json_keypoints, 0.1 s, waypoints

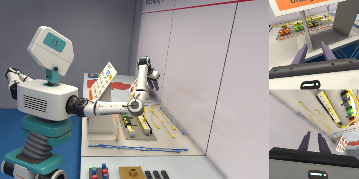R 470 -540 359, 65 -18 -74, 26 96 0, 32. L 418 11 91, 27 -88 -39, -96 -30 0, 57. Base. Camera -1083 -950 752, 91 33 -25, 36 -93 11
{"right": {"points": [391.9, -519.1, 448.1, 463.2, -565.0, 359.3, 476.7, -515.2, 359.4]}, "left": {"points": [385.6, 116.1, 137.7, 381.9, -0.6, 90.7, 454.9, 22.0, 90.9]}, "base": [0.0, 0.0, 0.000]}

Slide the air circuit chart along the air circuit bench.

{"right": {"points": [391.3, -520.1, 447.1, 463.3, -565.0, 358.4, 476.2, -515.1, 358.6]}, "left": {"points": [380.1, 115.2, 133.9, 386.2, -3.6, 92.5, 457.3, 24.8, 92.2]}, "base": [-0.1, 0.1, 0.000]}
